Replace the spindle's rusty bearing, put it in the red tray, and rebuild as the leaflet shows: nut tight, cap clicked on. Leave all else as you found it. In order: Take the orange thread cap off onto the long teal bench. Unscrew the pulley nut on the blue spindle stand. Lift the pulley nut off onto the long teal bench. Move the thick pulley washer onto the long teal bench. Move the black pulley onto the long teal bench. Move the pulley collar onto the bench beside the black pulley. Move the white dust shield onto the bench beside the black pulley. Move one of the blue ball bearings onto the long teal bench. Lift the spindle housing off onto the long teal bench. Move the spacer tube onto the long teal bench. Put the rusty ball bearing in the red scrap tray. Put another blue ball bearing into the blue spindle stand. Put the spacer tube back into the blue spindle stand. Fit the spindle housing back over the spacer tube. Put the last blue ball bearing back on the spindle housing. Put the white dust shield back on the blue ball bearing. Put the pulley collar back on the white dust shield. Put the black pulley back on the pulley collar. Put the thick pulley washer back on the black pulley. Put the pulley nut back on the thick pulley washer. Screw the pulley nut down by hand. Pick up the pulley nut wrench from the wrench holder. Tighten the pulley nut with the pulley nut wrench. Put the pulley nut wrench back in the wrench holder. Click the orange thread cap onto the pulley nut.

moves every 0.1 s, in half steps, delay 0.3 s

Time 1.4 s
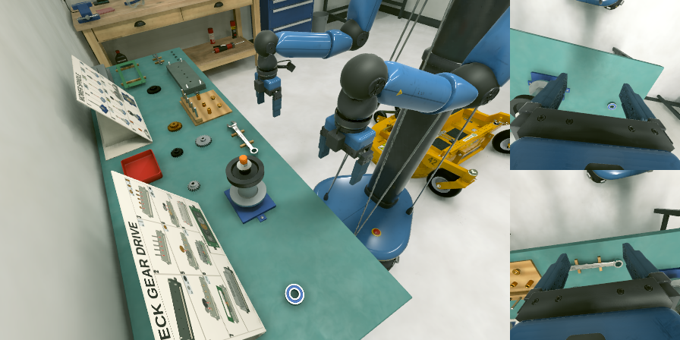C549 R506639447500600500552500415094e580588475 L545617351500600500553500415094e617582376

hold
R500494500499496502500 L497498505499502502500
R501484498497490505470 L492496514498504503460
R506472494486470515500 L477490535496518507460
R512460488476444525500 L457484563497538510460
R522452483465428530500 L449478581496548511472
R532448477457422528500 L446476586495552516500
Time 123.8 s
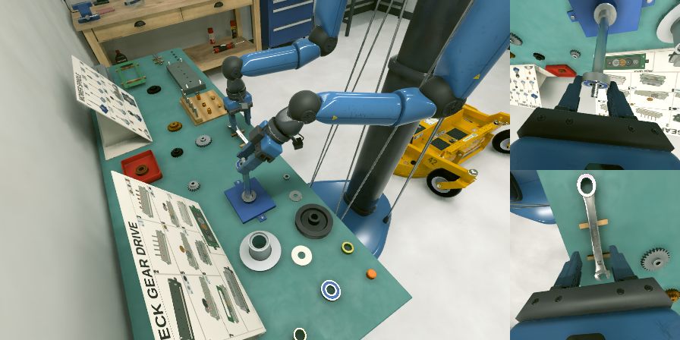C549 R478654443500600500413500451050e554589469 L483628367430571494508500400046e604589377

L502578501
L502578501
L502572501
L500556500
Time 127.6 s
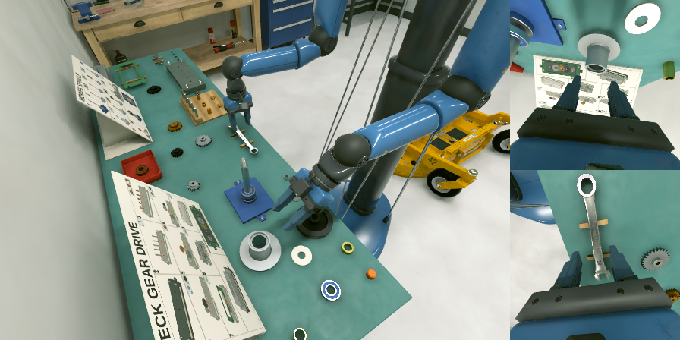C549 R478654443500600500413500451050e554589469 L509639323435569468545500411050e617589380

L523516373499470502500
L521518377499470502500
L518516389497476501500
L515512409498484499500
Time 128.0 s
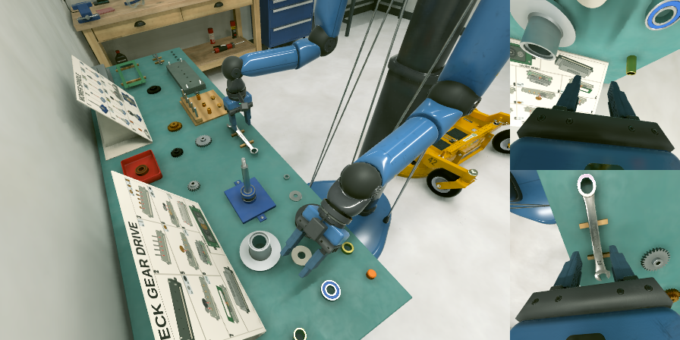C549 R478654443500600500413500451050e554589469 L514642295443567453564501423050e608589373

L511508439
L505504468
L503502488
hold
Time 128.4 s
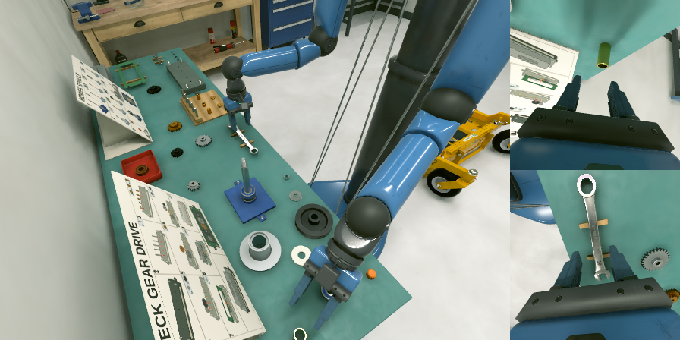C549 R478654443500600500413500450050e554589469 L517645276449567446573500432050e600587364

hold
hold
L498508499
L495518497
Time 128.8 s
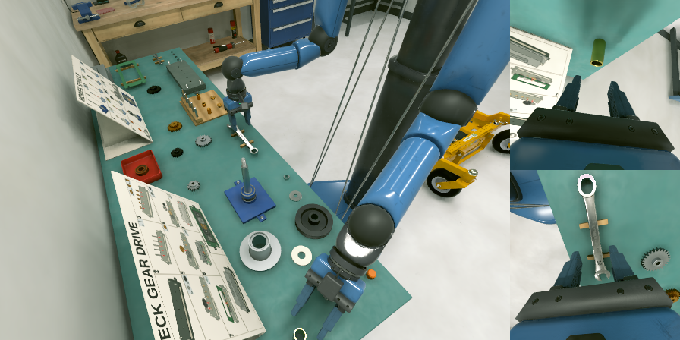C549 R478654443500600500413500450050e554589469 L517646274449567446573500432050e600587363

L491540492
L488562488
L488564488
L490556489
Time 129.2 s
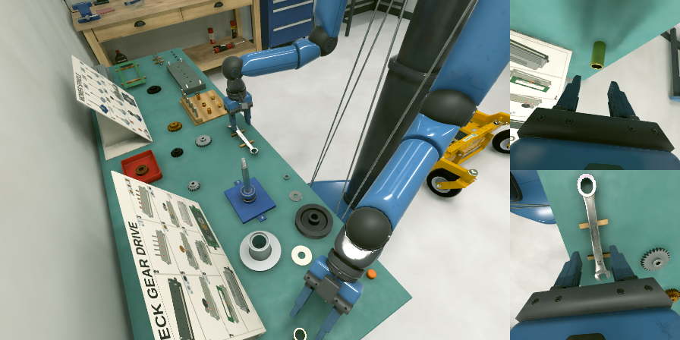C549 R478654443500600500413500450050e554589469 L516651273449567446573500432050e597586361

L492538493
L498518496
L500506500
hold
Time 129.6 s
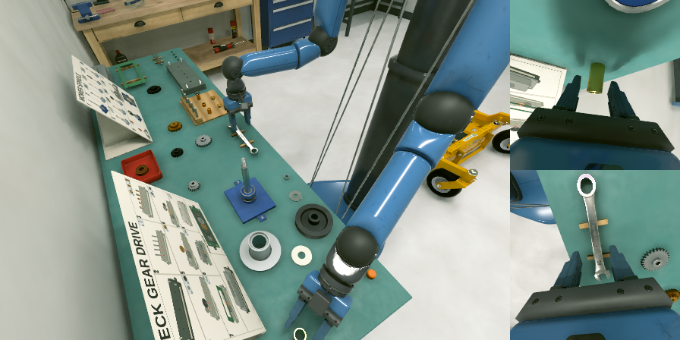C549 R478654443500600500413500451050e554589469 L513663271449567446573500432050e590583353

hold
L500500500500500500460
L500500500500500500460
L500500500500500500460
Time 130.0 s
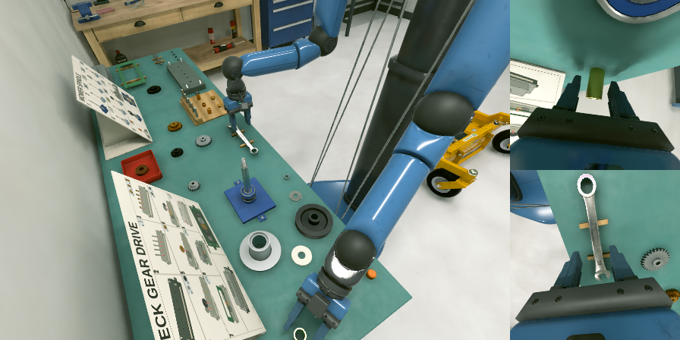C549 R478654444500600500413500450050e554589469 L513664271449567446573500432050e590582352

hold
L502498501500500500460
L502498501500500500469
hold
hold
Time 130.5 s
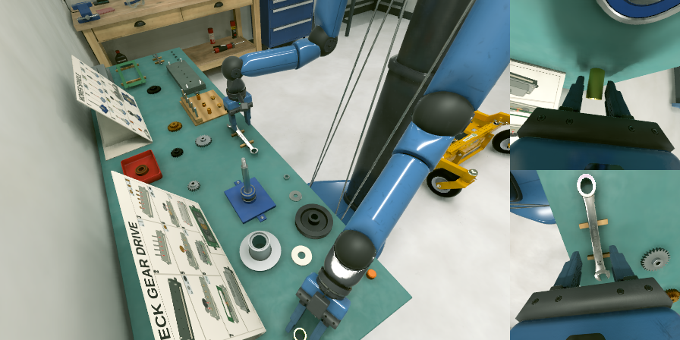C549 R478654443500600500413500450050e554589469 L513664271449567446573500432027e590583352

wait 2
L500490500
L498476503
L493452524500504500500
L485428547500510500500
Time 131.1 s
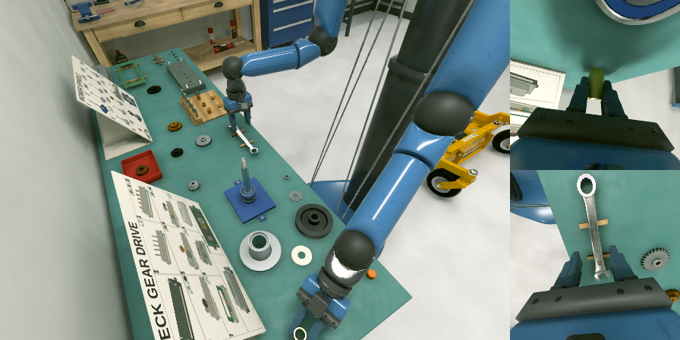C549 R478654443500600500413500450050e554589469 L514663271449567446573500432026e590583353

L478416571499516502500
L472412586499522502500
L468414595500526500500
L466420599500526500500
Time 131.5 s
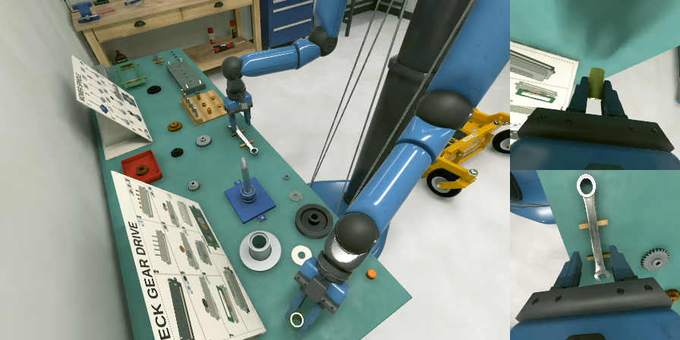C549 R478654443500600500413500451050e554589469 L511649280446567449568500427026e598587363

L467424601499526502500
L466426603499526502500
L465430608500528500500
L464432609502528501500
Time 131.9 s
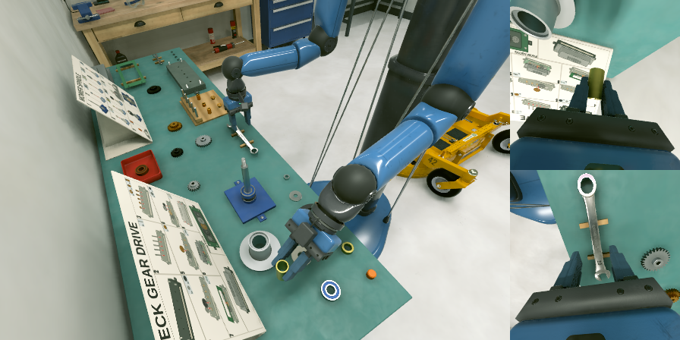C549 R478654443500600500413500451050e554589469 L504631302437567460553500415026e606589372

L465436612502526501500
L464440614500526500500
L463446616500526500500
L462452617502526501500
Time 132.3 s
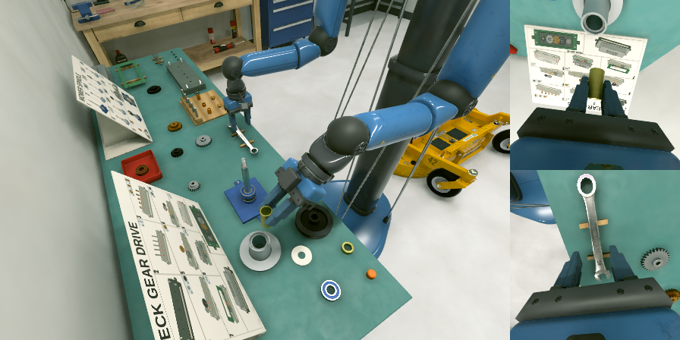C549 R478654443500600500413500450050e554589469 L497616326431567473536500407026e609589376

L463468620502526501500
L465486617500524500500
L472518593500518500500
L480546565502512501500
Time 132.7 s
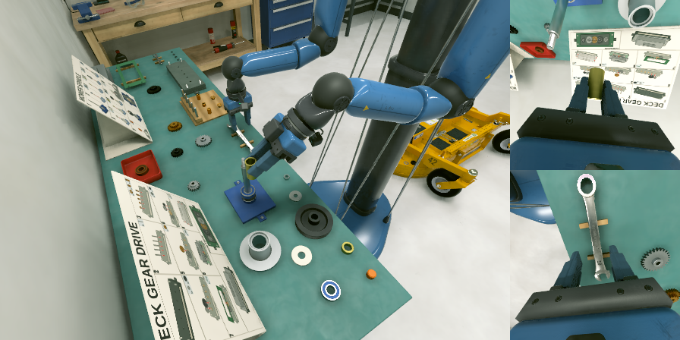C549 R478654443500600500413500450050e554589469 L490606352427567487518500402026e607589376

L488564535
L497568512
L501554503
L502532501
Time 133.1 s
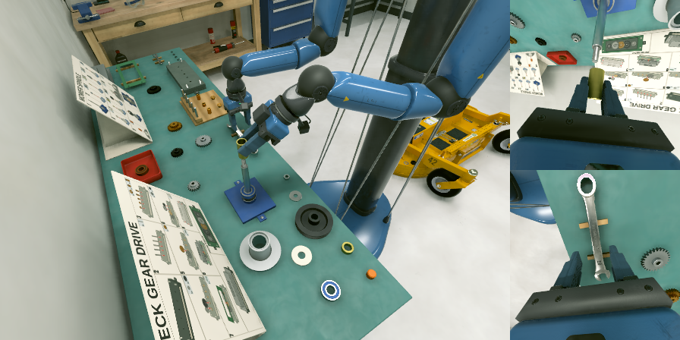C549 R478654444500600500413500450050e554589469 L485614367426567494509500400026e607589377

L500516500
L500510500
hold
hold
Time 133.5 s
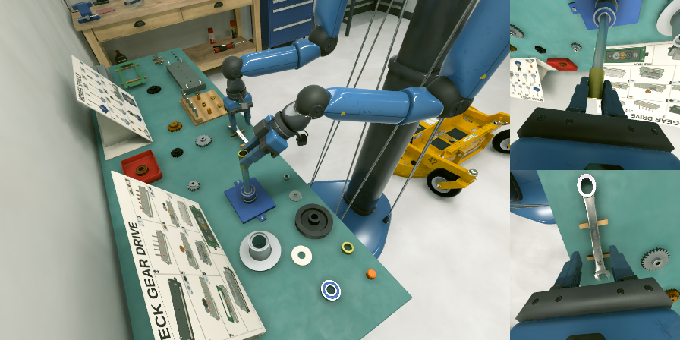C549 R478654443500600500413500450050e554589469 L485622367425566494508500400026e608589377

hold
L502502501
L502510501
L502530501
L502548501
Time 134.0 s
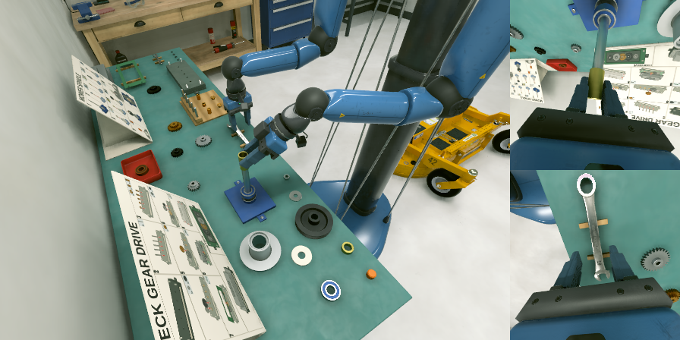C549 R478654443500600500413500451050e554589469 L485623367426567494508500400026e608589377

L502564501
L502572501
L502572501
L502564501
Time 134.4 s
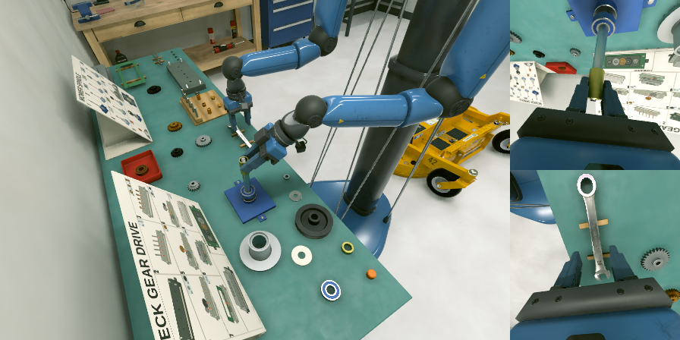C549 R478654443500600500413500450050e554589469 L485632367426567494509500400026e608589377

L502548501
L502530501
L502516501
L502508501
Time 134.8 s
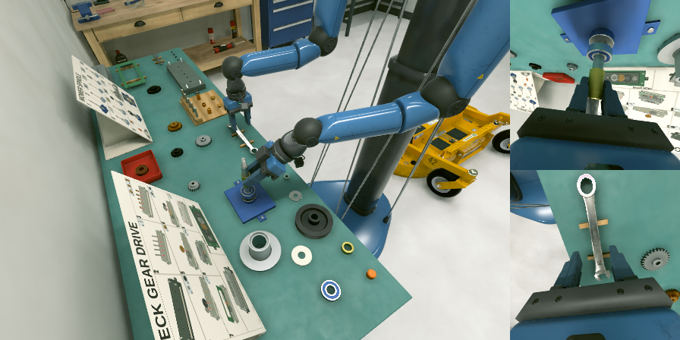C549 R478654443500600500413500450050e554589469 L485647367426567494508500400026e606589377

hold
hold
L502500501500500500518
hold
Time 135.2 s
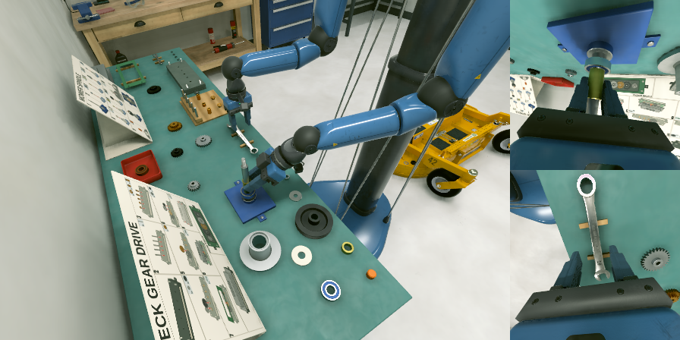C549 R478654443500600500413500450050e554589469 L485650367426567494508500400026e605589377

hold
hold
L500500500
hold
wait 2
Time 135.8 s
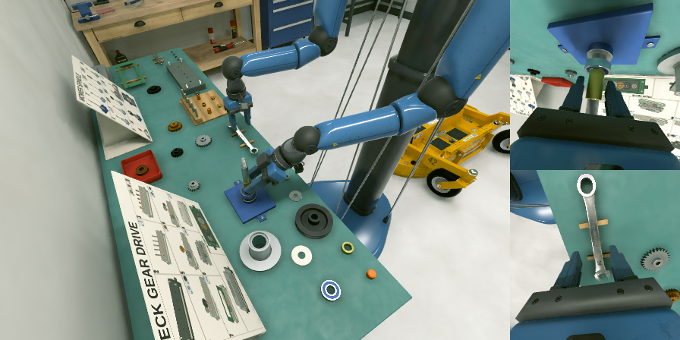C549 R478654443500600500413500451050e554589469 L485650367426567494508500400044e605589377

L507492500
L516482500
L533462504
L550444502
L554442493500496500500
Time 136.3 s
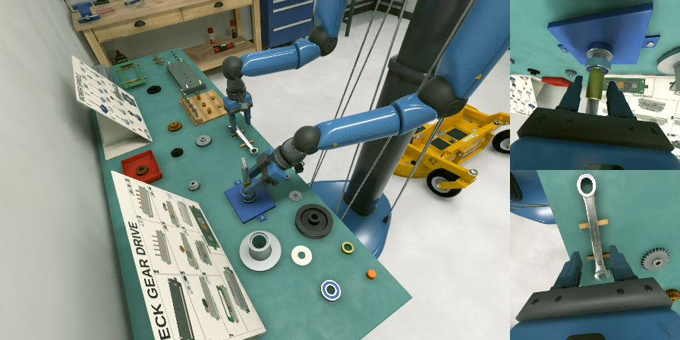C549 R478654443500600500413500450050e554589469 L486649367426567494508500400044e607589377

L547452472500490500537
L530472434500484500500
L516492400500476500500
L504506381500470500500
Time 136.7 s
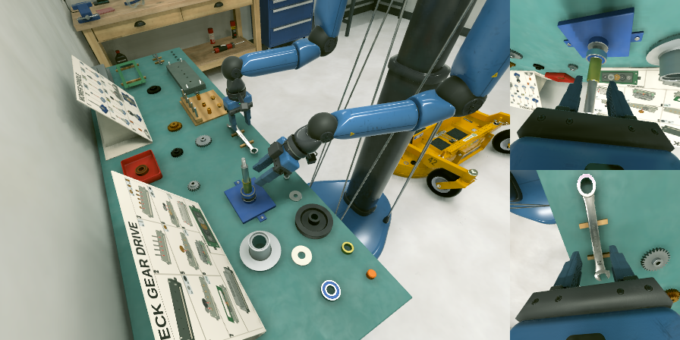C549 R478654443500600500413500450050e554589469 L496638366426567492511500401044e620589378

L497516374500470500500
L491522383498472499500
L493522400498476499500
L494514433500486500500
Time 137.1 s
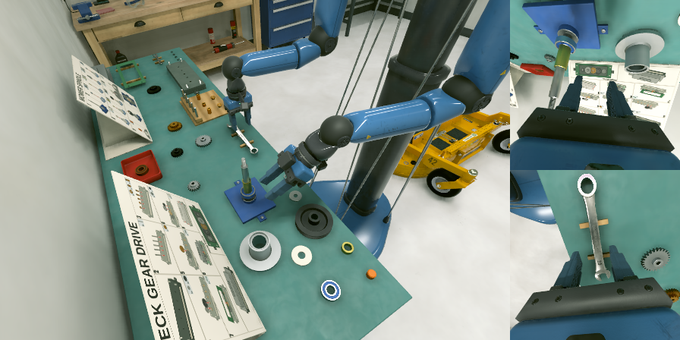C549 R478654443500600500413500451050e554589469 L499637344429567479529501404044e616589378

L496506467
L498502487
hold
hold
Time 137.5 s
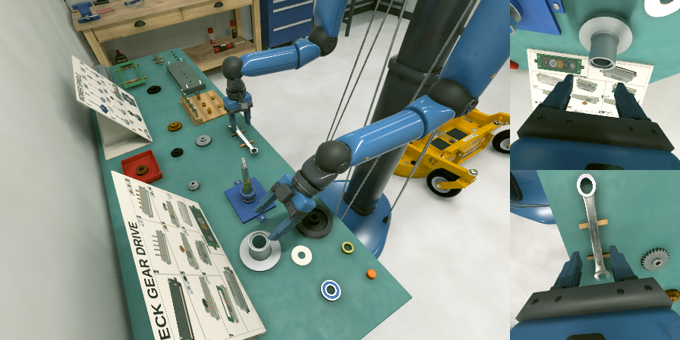C549 R478654443500600500413500450050e554589469 L497641325432567470541501409081e609589376

L498506499
L497518498
L490542497
L485562493
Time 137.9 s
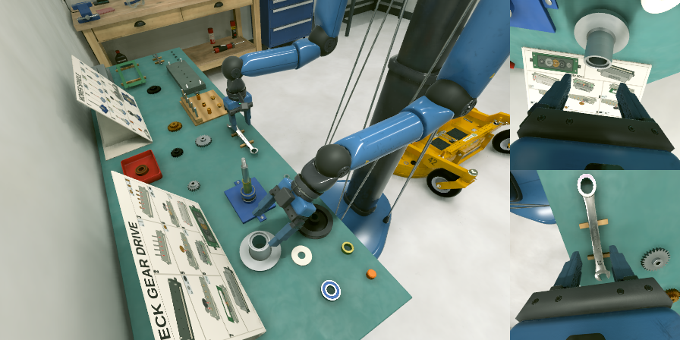C549 R478654443500600500413500450050e554589469 L497641324432567469541500409081e608589375

L485564493
L487556494
L491538495
L497520498
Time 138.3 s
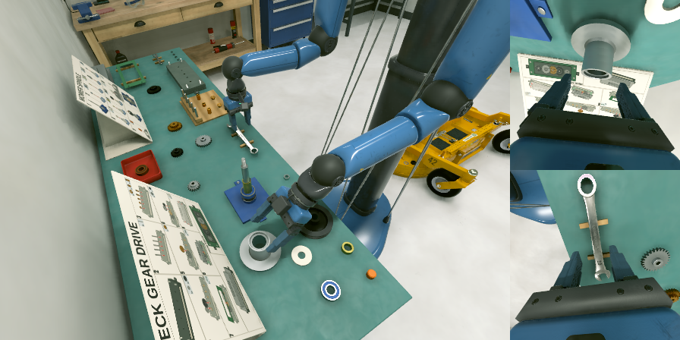C549 R478654443500600500413500451050e554589469 L495652323432567469541500409081e603588373

hold
hold
L500500500500500500460
L500500500500500500460
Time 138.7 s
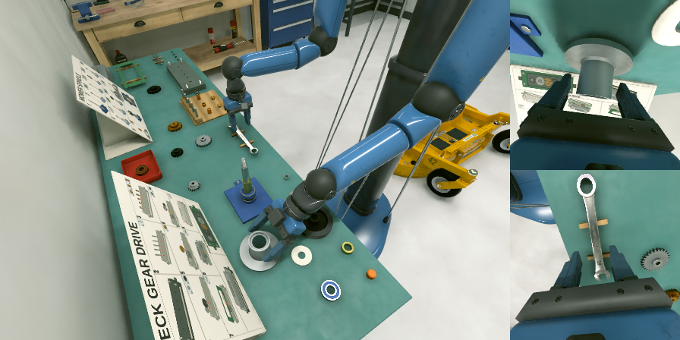C549 R478654443500600500413500450050e554589469 L493659322432567469542500409081e599588371

L500500500500500500460
hold
L500500500500500500460
L500498500500500500490
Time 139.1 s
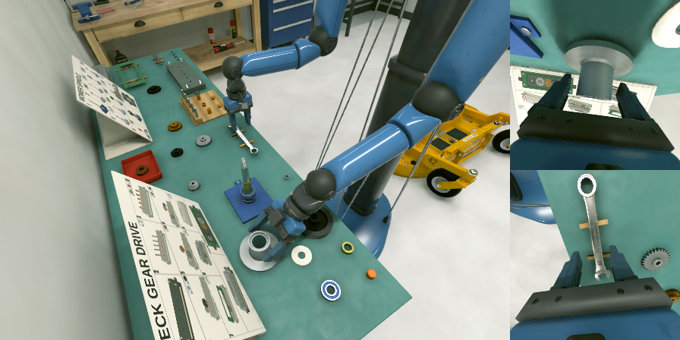C549 R478654443500600500413500450050e554589469 L493659322432567469542500409073e599588371

L500498500500500500490
L500498500500500500490
hold
hold
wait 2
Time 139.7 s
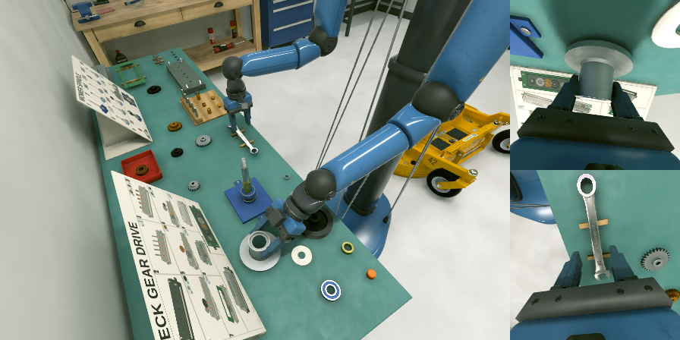C549 R478654443500600500413500450050e554589469 L493659322432567469542500409058e599588371

L500490500
L500474500
L500442504499500502500
L499410509498502503500
L497386521498504503500
L494376534498506503500
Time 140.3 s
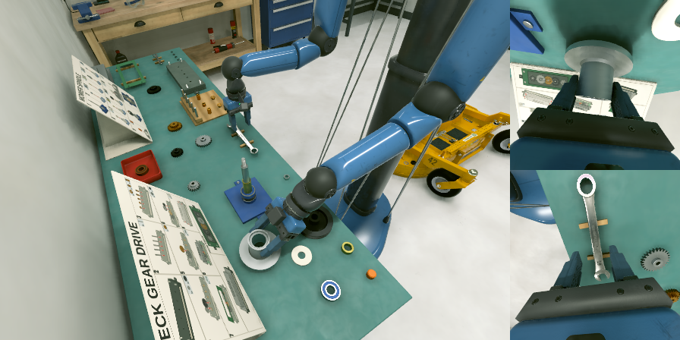C549 R478654443500600500413500450050e554589469 L493653323433567469541500409058e602588372

L491378546497506505500
L488386558497506505500
L485396575500504504500
L482406587500504504500
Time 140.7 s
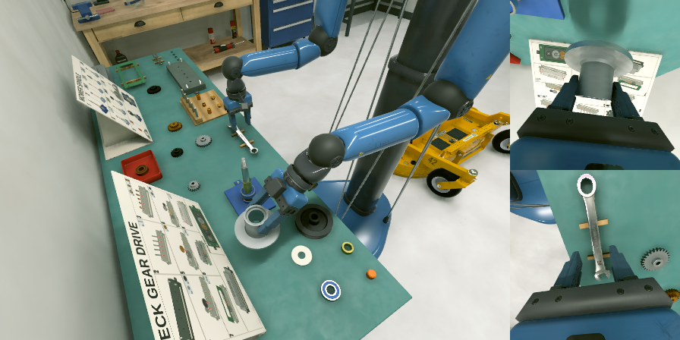C549 R478654443500600500413500451050e554589469 L492628329430566471538500408058e607589375

L481422601498506503500
L479442609499506506500
L480474603500506504500
L485506587
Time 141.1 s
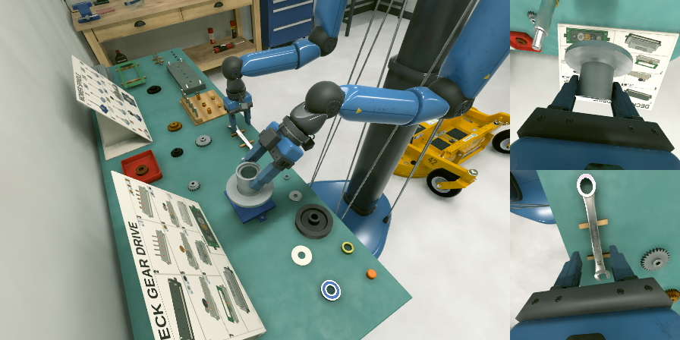C549 R478654443500600500413500451050e554589469 L489608348428564473535499406058e608589377

L491538553499502502500
L497562524
L500576507
L502582501
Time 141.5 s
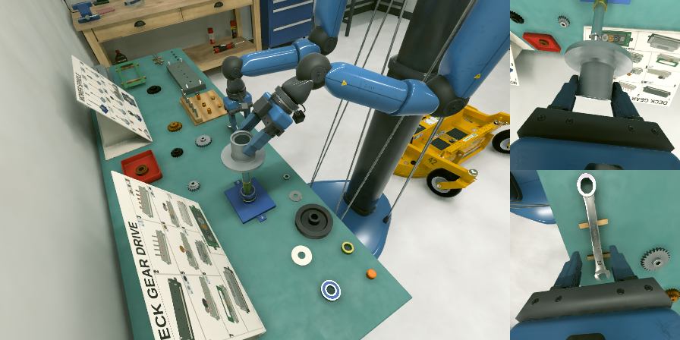C549 R478654444500600500413500451050e554589469 L485609366426562474533499406058e607589378

L503584499
L503584499
L503580499
L502572501
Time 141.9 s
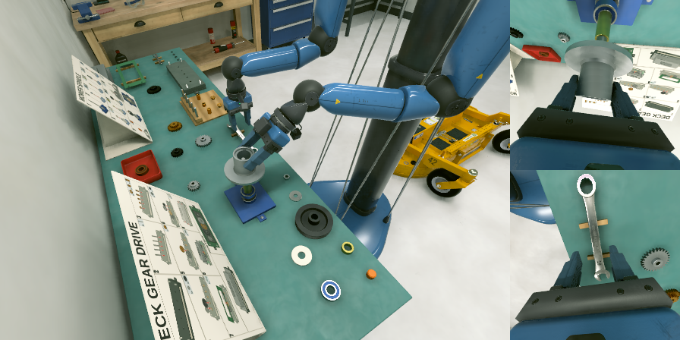C549 R478654443500600500413500450050e554589469 L485627367426562474533500405058e609589378

L502550501
L503528499502502501500
L503514499502504501500
L503508499500508500500
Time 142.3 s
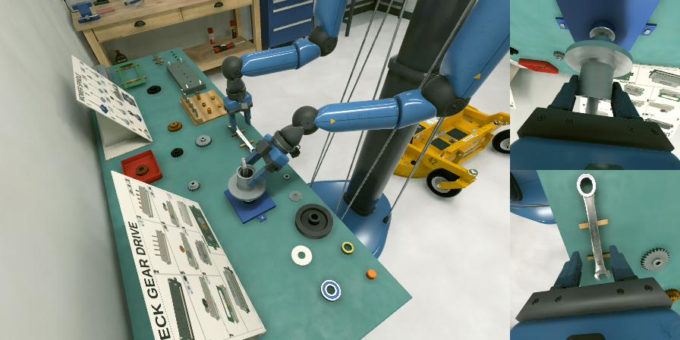C549 R478654443500600500413500451050e554589469 L485643367426562474533499405058e607589378

L500504500498516499500
L500504500500524500500
L497502501500526500500
L498502499498526499500
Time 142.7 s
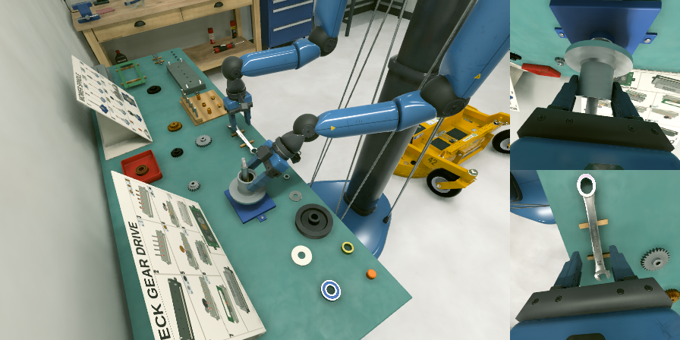C549 R478654443500600500413500450050e554589469 L485646367425563480526500403058e607589378

L498502499499526497500
L498502499500526496500
L497502501499520495500
L499504502499514495500
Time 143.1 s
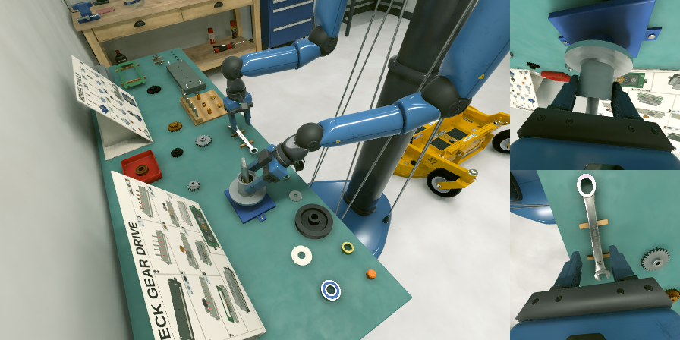C549 R478654443500600500413500450050e554589469 L485647367423564496505500400058e607589377

L499504502
L502504501500502500500
L502500501
hold
